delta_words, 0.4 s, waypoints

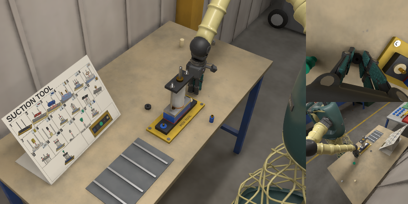R 203 1037 1175, 0 100 0, -46 0 -89, 25. Base. Camera 1058, 0 69 72, 100 -1 0

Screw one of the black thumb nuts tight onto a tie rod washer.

R up 18 close 25 B500500500
